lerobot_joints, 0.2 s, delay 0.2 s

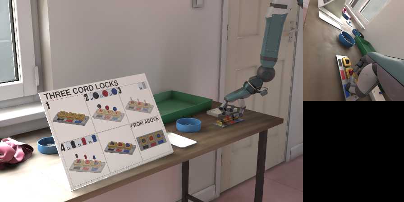R joints -2 43 131 -37 -3, 526 29 25, 11 -3 -99, 99 7 10, 8, tips 18 30 107, 18 63 108, 6 43 74. Torso joints 605. Base. Camera 551 1752 563, 18 -95 -27, -98 -18 0
{"j1.pos": -1.9, "j2.pos": 43.4, "j3.pos": 130.9, "j4.pos": -37.3, "j5.pos": -3.0, "grip.pos": 8, "thumb_x.pos": 17.6, "thumb_y.pos": 30.5, "thumb_z.pos": 106.6, "index_x.pos": 17.9, "index_y.pos": 63.4, "index_z.pos": 107.6, "middle_x.pos": 6.4, "middle_y.pos": 43.3, "middle_z.pos": 74.2, "t1.pos": 604.8, "forward.pos": 0.0, "left.pos": 0.0, "turn_left.pos": 0.0}

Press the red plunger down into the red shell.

{"j1.pos": -1.9, "j2.pos": 42.1, "j3.pos": 128.9, "j4.pos": -30.0, "j5.pos": -2.9, "grip.pos": 9, "thumb_x.pos": 17.6, "thumb_y.pos": 30.4, "thumb_z.pos": 106.6, "index_x.pos": 17.9, "index_y.pos": 63.4, "index_z.pos": 107.6, "middle_x.pos": 6.4, "middle_y.pos": 43.3, "middle_z.pos": 74.1, "t1.pos": 604.8, "forward.pos": 0.0, "left.pos": 0.0, "turn_left.pos": 0.0}
